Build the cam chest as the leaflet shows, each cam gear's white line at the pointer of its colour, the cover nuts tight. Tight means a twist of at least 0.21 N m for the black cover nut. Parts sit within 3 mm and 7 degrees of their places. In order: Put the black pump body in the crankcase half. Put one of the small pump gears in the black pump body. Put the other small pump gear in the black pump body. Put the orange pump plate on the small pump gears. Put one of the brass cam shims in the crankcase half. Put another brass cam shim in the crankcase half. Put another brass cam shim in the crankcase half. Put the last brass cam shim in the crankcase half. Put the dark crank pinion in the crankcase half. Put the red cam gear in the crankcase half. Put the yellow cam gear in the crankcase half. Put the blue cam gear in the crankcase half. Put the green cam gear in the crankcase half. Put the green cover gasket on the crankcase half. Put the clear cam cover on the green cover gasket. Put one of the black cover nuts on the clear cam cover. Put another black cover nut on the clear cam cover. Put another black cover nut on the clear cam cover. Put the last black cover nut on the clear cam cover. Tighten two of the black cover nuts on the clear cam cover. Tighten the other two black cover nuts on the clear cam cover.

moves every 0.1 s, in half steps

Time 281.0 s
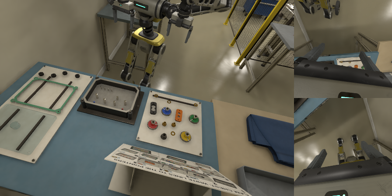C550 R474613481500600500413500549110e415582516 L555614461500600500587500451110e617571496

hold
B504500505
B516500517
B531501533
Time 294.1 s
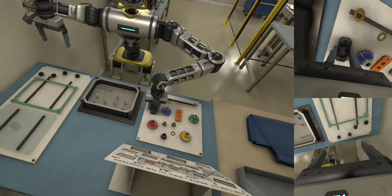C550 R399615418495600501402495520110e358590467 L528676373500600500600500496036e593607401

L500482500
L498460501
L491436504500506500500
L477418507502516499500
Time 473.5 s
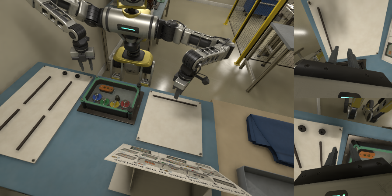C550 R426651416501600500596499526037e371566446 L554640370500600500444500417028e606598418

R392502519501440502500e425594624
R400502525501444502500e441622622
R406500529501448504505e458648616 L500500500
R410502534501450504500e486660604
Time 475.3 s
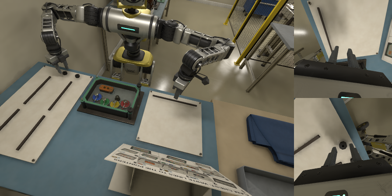C550 R386669428500600500549500587040e362611496 L554641370500600500444500417028e606598418

R500522500500508500500
R500526500e495482493
R499522498
R500516500
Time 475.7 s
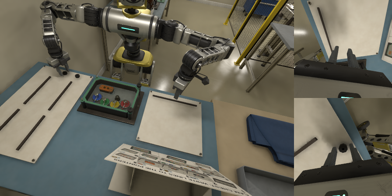C550 R386674427500600500552500586040e361609495 L554641370500600500444500417028e606598418

R500508500
R500504500
hold
hold
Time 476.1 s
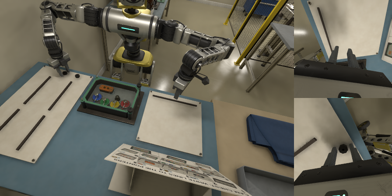C550 R386675427500600500552500586040e361609494 L554641370500600500444500417028e606598418

R500500500500500500479
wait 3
R500500500500500500492
hold
hold
R500480500
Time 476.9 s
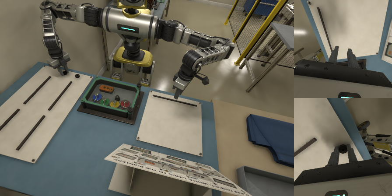C550 R386675427500600500552500586025e361609494 L554641370500600500444500417028e606598418

R502454499
R506424493500492500500
R515406482500478500500
R535410457500448500500
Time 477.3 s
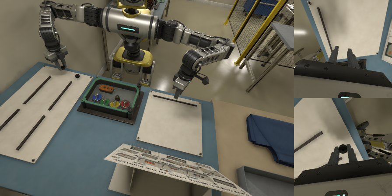C550 R387660426500600499545500589025e361608493 L554641370500600500444500417028e606598418

R554426433500418500500
R566456415503398501500
R573482409500388500500
R574496408499386498500e515438368
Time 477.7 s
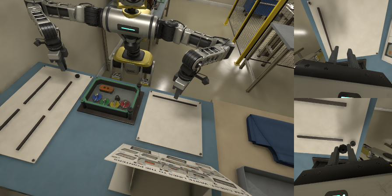C550 R400650409499600501477499597025e357595467 L554641370500600500444500417028e606598418

R573500409499386498500e531446371
R572500407498386501500e540458378
R574502408499386498500e549472386
R573502409499386498500e556482393
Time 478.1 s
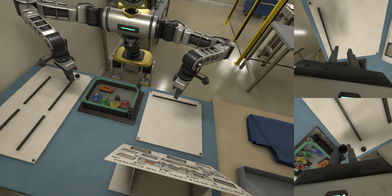C550 R414650392499600501417499556025e366586440 L554641370500600500444500417028e606598418

R571502409499388498500e562492402
R566504415497396499500e562500415
R558506427497410499500
R540510447497436499500
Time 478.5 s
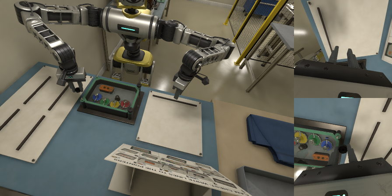C550 R429650374500600501402500480025e379585421 L554641370500600500444500417028e606598418

R522512466498462501500
R509510484498480501500
R504506492
R501504497500498500500
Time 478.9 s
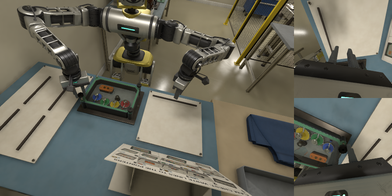C550 R434652367500600500411500455025e382587417 L554641370500600500444500417028e606598418

hold
hold
hold
hold
R500502500500492500500
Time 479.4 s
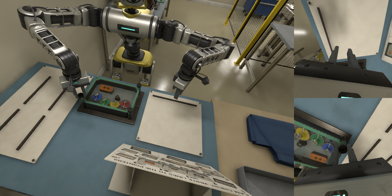C550 R434653367500600500411500455025e383587417 L554641370500600500444500417028e606598418

R500502500500484500500
R500504500500480500500
R500506500500480500500
R500510500500484500500
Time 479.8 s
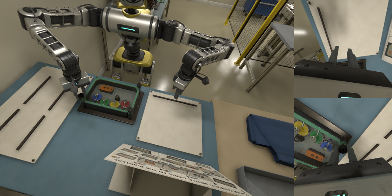C550 R434654367500600500418500442025e382588417 L554641370500600500444500417028e606598418

R500512500500488500500
R500516500
R500518500
R500512500
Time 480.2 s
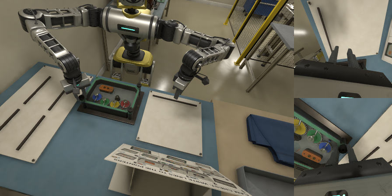C550 R434657367500600500421499439025e382589416 L554641370500600500444500417028e606598418

R501504502
hold
hold
R501502502500544500500
R501502502500590500500e504490499
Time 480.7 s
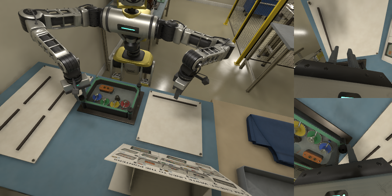C550 R434657367499600500414499449025e383589416 L554641370500600500444500417028e606598418

R501502502500608500500
R501502502499610498500
R501502502499612498500
R501502502500612500500e506490498
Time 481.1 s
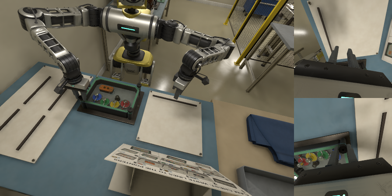C550 R434657367500600500401500516025e383588416 L554641370500600500444500417028e606598418

R503502501500610500500
R503502501499610498500
R503502501499612498500e504492499
R502502499500612500500
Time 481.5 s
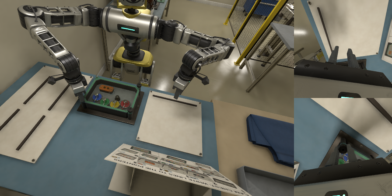C550 R433657367499600500452500588025e383586416 L554640370500600500444500417028e606598418

R502502499499610498500
R502502499499610498500e504488500
R502502499500612500500
R502502499500612500500
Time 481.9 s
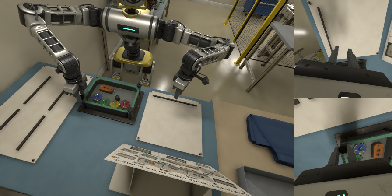C550 R433657367500600500521500598025e384583416 L554641370500600500444500417028e606598418

R502502499499610498500
R502502499500610500500e504486500
R501502497500612500500
R501502497500612500500
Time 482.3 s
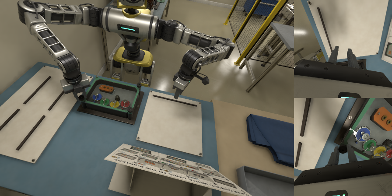C550 R434657367500600500590500543025e385581416 L554640370500600500444500417028e606598418

R501502497500610500500
R499502498500610500500e508484499
R499502498500612500500
R499502498500612500500
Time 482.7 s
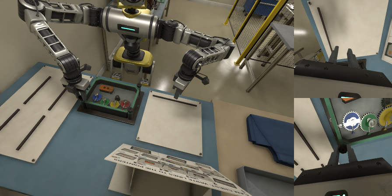C550 R434657367500600500597500475025e387578416 L554640370500600500444500417028e606598418

R499502498500610500500
R499502498500610500500
R500502500500610500500e513480500
R500502500500610500500e504492500
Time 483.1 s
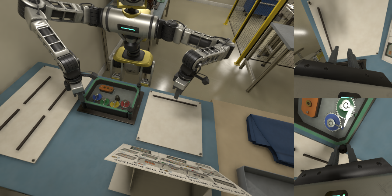C550 R434657367500600500539500408025e388575416 L554641370500600500444500417028e606598418

R500502500500610500500
R500500500500606500500
R500500500500584500500
R500500500500558500500
